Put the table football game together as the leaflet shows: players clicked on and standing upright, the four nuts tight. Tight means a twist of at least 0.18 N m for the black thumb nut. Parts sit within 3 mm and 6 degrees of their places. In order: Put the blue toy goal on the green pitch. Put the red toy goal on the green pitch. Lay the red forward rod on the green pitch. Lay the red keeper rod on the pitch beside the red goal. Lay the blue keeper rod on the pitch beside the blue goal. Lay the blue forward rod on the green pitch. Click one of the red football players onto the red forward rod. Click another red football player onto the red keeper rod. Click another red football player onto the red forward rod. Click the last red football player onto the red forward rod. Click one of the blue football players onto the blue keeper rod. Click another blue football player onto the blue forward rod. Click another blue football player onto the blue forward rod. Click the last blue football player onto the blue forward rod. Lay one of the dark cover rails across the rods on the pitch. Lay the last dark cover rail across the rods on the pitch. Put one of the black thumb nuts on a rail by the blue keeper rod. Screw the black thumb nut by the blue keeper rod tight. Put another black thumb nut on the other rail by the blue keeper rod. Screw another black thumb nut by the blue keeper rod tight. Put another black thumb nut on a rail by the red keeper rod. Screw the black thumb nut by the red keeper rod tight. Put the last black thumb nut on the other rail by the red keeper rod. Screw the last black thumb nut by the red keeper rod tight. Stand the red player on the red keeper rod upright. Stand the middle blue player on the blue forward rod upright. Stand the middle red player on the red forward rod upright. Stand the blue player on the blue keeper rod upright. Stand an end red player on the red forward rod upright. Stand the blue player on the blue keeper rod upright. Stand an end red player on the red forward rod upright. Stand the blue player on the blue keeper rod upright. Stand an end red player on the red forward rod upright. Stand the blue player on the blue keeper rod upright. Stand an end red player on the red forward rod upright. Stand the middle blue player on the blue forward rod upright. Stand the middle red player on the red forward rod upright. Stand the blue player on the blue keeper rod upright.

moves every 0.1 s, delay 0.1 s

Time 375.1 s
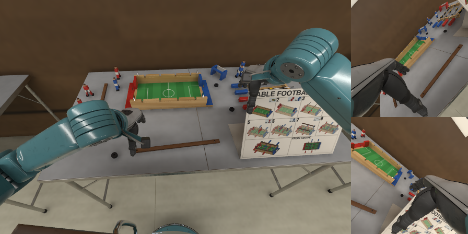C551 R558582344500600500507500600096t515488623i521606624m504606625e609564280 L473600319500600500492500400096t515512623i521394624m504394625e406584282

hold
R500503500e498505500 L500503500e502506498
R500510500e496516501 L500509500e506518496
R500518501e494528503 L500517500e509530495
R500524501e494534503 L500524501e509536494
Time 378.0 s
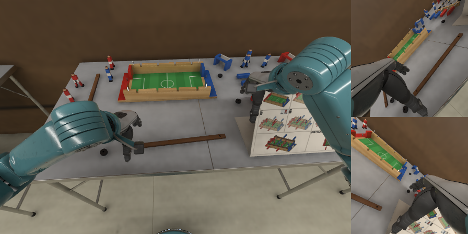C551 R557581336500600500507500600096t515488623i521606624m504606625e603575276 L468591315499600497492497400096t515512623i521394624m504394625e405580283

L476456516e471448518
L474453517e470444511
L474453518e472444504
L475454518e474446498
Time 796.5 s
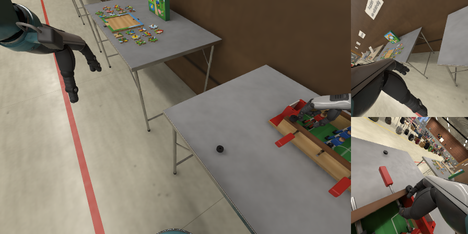C551 R623610339500600500416500554020t516521625i516568624m506543574e628548263 L449555329500600497492497400096t515512623i521394624m504394625e385539285

R487500492i500503501
R486501498i500504501
R486501503
R487500507i499505500e498497506
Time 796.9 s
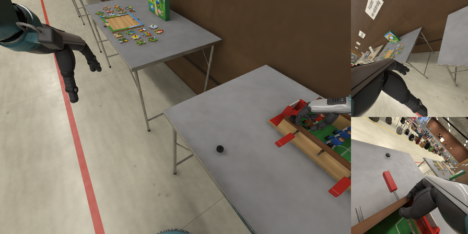C551 R617610338500600500416500554020t516521625i516568625m506543574e630548260 L449555329500600497492497400096t515512623i521394624m504394625e385539285

R489500511i499506500
R493500514
R498500515i498507501
R504499515i497507501
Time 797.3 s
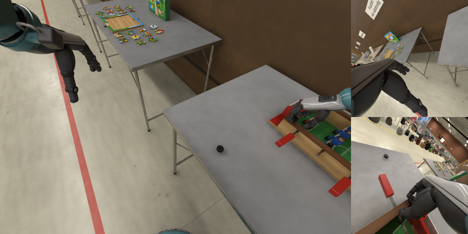C551 R615610343500600500416500554024t516521625i515575626m506543574e628548264 L449555329500600497492497400096t515512623i521394624m504394625e385539285

R508500513
R511500509i499499500
R512500504i500497500
R513500500i501496500
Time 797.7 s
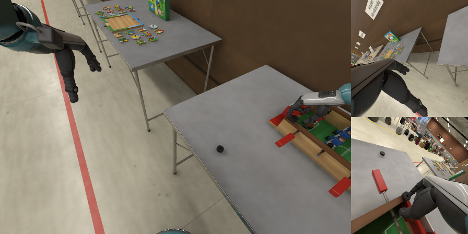C551 R619610346500600500416500554025t516521625i514577626m506543574e624548269 L449555329500600497492497400096t515512623i521394624m504394625e385539285

R512500496i501495500
R511500491i501494499
R510500487
R505500484i502493499
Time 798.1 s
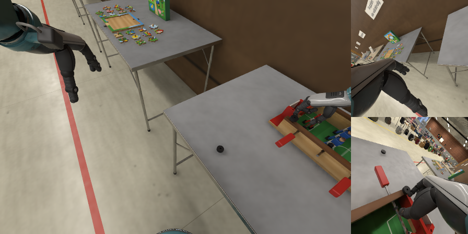C551 R624610343500600500416500555023t516521625i514573625m506543574e626548267 L449555329500600497492497400096t515512623i521394624m504394625e385539285

R498501483i502494499
R490501485i502497500
R487500491i500501501
R485500498i499503501
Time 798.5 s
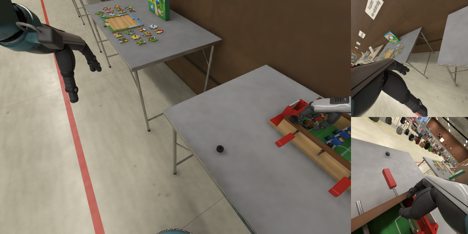C551 R621610338500600500416500554021t516521625i516569625m506543574e630547260 L449555329500600497492497400096t515512623i521394624m504394625e385539285

R486500503i499503500
R488500508
R490500511i499506501
R493500514i499507501
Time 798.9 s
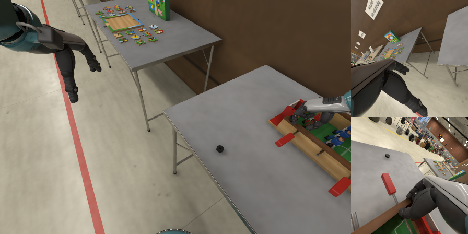C551 R615610340500600499416500554020t516521625i516568625m506543574e629548261 L449555329500600497492497400096t515512623i521394624m504394625e385539285

R498500515i498508501
R504499516i497508501
R507500513500501500500i498503500
Ri499499500
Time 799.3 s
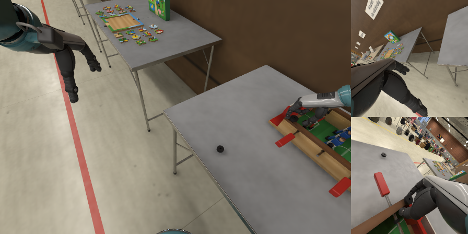C551 R616610345500600500416500554024t516521625i514577626m506543574e625549267 L449555329500600497492497400096t515512623i521394624m504394625e385539285

Ri500497500
Ri501496500
R501500500
Ri501497499
R504500501i501496499
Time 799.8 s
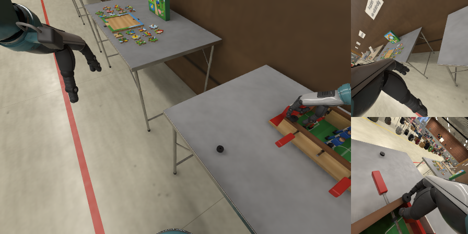C551 R616610345500600500416500554024t516521625i515575626m506543574e625549267 L449555329500600497492497400096t515512623i521394624m504394625e385539285

R509500502
R513499501i500495499
R514499497i500494499
R513500493i500493499
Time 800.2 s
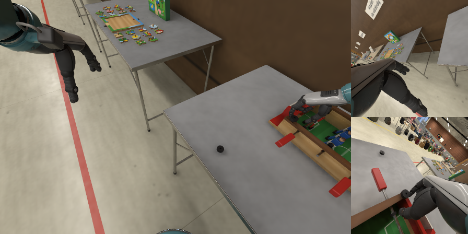C551 R621610345500600500416500554024t516521625i514575625m506543574e624549269 L449555329500600497492497400096t515512623i521394624m504394625e385539285

R512500489i501493499
R507500485i501493500e510495486
R502500483i501495500
R495501485
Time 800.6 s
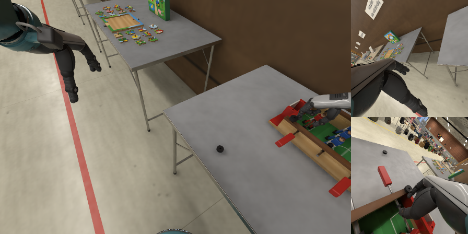C551 R623609340500600500416500554020t516521625i515568625m506543574e628547264 L449555329500600497492497400096t515512623i521394624m504394625e385539285

R489500489i500502500
R485500495i500504500
R485500501
R486500506
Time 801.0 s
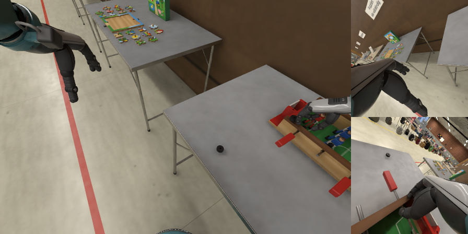C551 R618609338500600500416500554020t516521625i516568624m506543574e630547260 L449555329500600497492497400096t515512623i521394624m504394625e385539285

R488500509i499505501
R492500512501500500500i498506501
R495500514i498507501
R501499516i498507501
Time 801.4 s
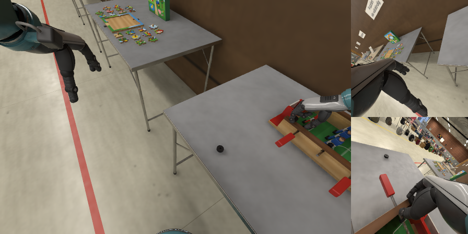C551 R614610341500600500416500554022t516521625i516571625m506543574e628548263 L449555329500600497492497400096t515512623i521394624m504394625e385539285

R507500516i498505501
R510500511i499501500
R512500506i500498500
R512500502i500496499
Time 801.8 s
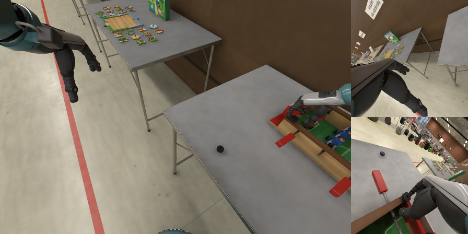C551 R618609346500600500416500554025t516521625i514577626m506543574e625549268 L449555329500600497492497400096t515512623i521394624m504394625e385539285

R513500498i501495499
R512500494i501494499
R511500489
R507500485i501494500
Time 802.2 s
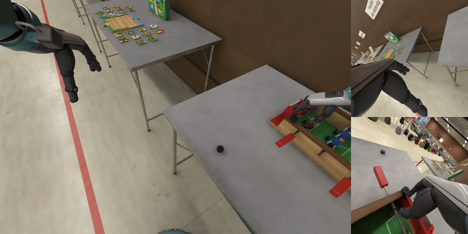C551 R623609344500600501416500555024t516521625i514575625m506543574e625549267 L449555329500600497492497400096t515512623i521394624m504394625e385539285

R502500483i501494500
R495501484i501496500
R489500489i501500500
R485500495i500502500
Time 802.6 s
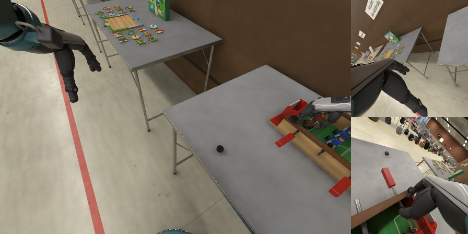C551 R621609338500600501416500554021t516521625i516569625m506543574e630548260 L449555329500600497492497400096t515512623i521394624m504394625e385539285

R485501501e501496499
R487500505i499503500
R488500509i499505501
R491500513i499507501
